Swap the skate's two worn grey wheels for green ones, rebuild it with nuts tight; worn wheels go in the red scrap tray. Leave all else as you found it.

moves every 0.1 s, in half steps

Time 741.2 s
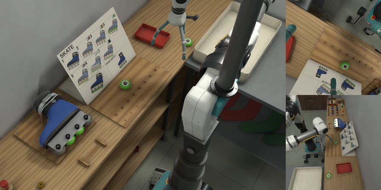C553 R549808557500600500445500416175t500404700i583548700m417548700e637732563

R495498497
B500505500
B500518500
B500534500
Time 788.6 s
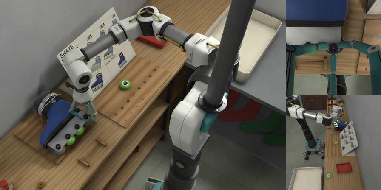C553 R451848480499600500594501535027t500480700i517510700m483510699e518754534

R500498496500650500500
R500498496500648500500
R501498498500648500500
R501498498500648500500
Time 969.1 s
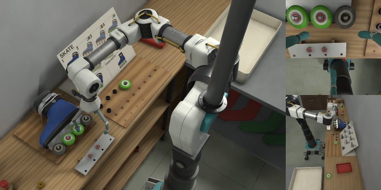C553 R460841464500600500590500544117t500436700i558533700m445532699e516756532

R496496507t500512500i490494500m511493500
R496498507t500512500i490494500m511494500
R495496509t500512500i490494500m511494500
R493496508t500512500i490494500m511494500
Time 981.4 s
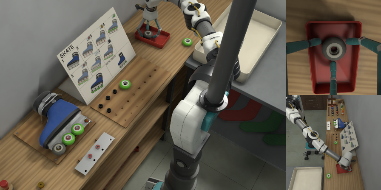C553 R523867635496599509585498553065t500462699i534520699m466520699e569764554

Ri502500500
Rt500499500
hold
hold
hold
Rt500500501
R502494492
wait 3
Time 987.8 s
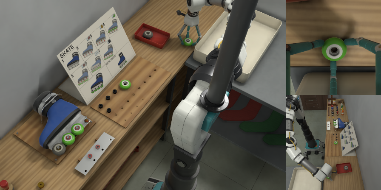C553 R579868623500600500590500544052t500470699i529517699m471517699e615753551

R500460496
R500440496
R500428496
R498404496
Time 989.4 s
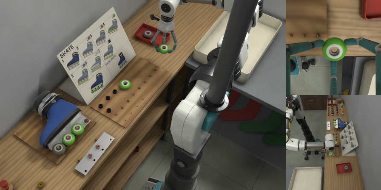C553 R539840578500600500590500544052t500470699i529517699m471517699e621744549

R400496386
R399496388
R400496386
R400496386
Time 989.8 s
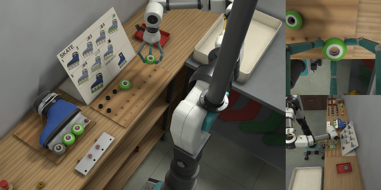C553 R521840559500600500590500544052t500470699i529517699m471517699e610746554

R400496386
R400496386e400518519
R399496388e395514516
R399498388499500502500
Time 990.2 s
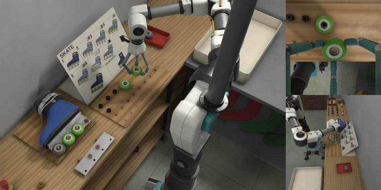C553 R504840540500600500590500544052t500470699i529517699m471517699e592749557

R400498386
R400498386
R400496386
R402496387
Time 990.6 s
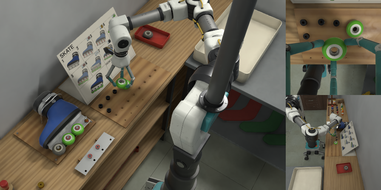C553 R487840520500600500590500544052t500470699i529517699m471517699e569753557

R400496386i485493497m515492496
R402496387e371516462
R400496386e371508455
R400496386e374510445
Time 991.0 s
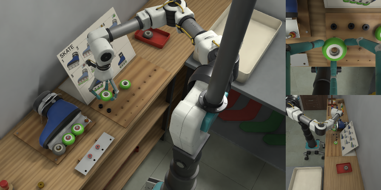C553 R469840501500600500590500544052t500470699i529517699m471517699e546756550

R401498389e380510439
R407498395
R417500406
R442508430
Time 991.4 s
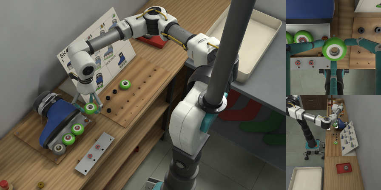C553 R453840483500600500590500544052t500470699i529517699m471517699e525757538

R464518455
R486516480
R495508492
hold
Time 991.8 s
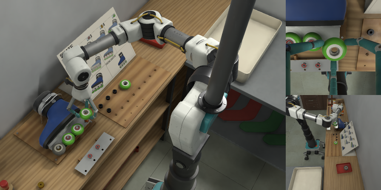C553 R450843479500600500590500544052t500470699i529517699m471517699e520759534

hold
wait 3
R503500499
hold
hold
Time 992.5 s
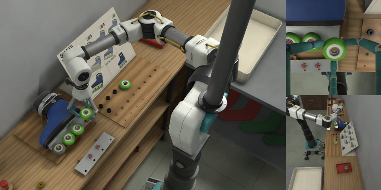C553 R451843480499600500590501544052t500470699i529517699m471517699e520759534

hold
hold
R499510495501500498500
R494522494
R494534494
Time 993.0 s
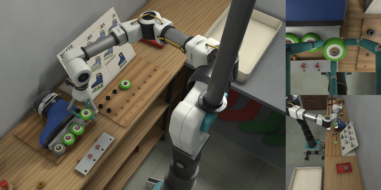C553 R450845479500600500590500544052t500470699i529517699m471517699e520760534

R498536496
R501536498
R502534497
R502532497
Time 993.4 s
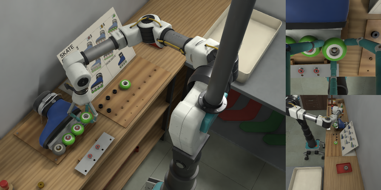C553 R450851479500600500590500544052t500470699i529517699m471517699e519764532

R500528496
R501516498
R501506498
hold
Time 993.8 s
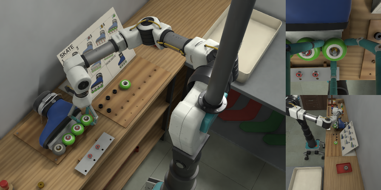C553 R450855479500600500590500544052t500470699i529517699m471517699e520765532

hold
Rt500507499i488494497m512494497
Rt500502499i496498499m504498499
Rt500499500i501500500m499500500
Rt500499500i501501500m499501500
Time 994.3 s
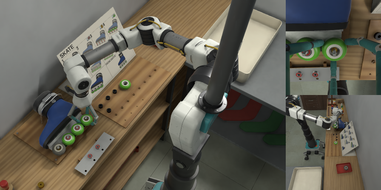C553 R450855479500600500590500544055t500469699i530518699m470518699e520765532

Rt500498500i501501500m499501500
Rt500498500i502501500m498501500
Rt500497500i503502500m497502500
Ri502501500m498501500
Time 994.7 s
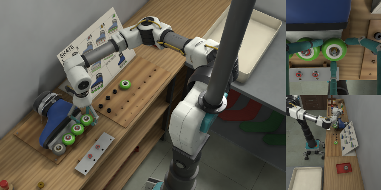C553 R450855479500600500590500544061t500466699i533519699m467520699e520765532

Ri500501500m499500500
Ri499500500m501500500
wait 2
R499482497
R499466497m501499500
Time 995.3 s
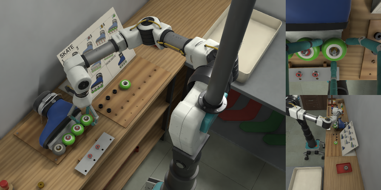C553 R450855479500600500590500544061t500465699i532520699m468520699e520765532

R499444497t500498500i500499500m500499500
R496436491
R479446464t500498500
R459468433
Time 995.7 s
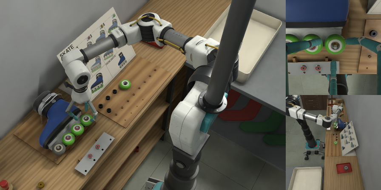C553 R449845478500600500590500544062t500463699i532519699m468519699e518761532

R438486405
R426496390
R423498384
R425500385
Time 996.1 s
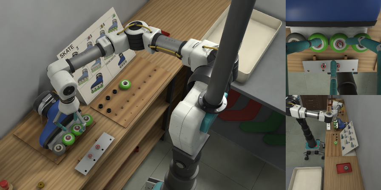C553 R437844460501600500590499544062t500463699i532519699m468519699e505761517

R431498393
R440500406
R456504429
R471510452
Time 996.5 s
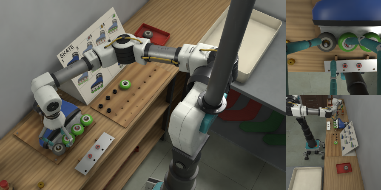C553 R426844444501600500590499544062t500463699i532519699m468519699e495761499

R486508477
hold
hold
hold
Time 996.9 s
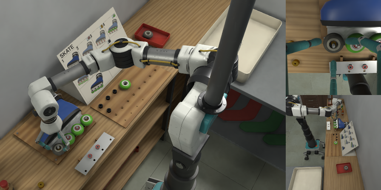C553 R424846441500600500590500544062t500463699i532519699m468519699e494762496

R501510498
R501522498
R501534498
R501536498
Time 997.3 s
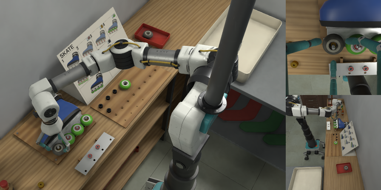C553 R424849441500600500590500544062t500463699i532519699m468519699e494763496

R502536497
R502532497502500501500
R501522498
R501510498
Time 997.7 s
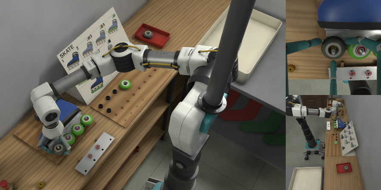C553 R425855441500600500590500544062t500463699i532518699m468519699e494766494

hold
Rt500502500i498499500m502499500
Rt500504500i496498500m504497500
Rt500504500
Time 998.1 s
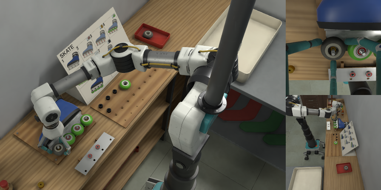C553 R425855441500600501590500544056t500466699i530517699m470517699e494766495

Rt500504500i496498500m504497500
Rt500500501i499500500m501499500
Rt500504499i494497499m506496499
Rt500509498i489493497m512493497
Rt500512497i486492496m515492496
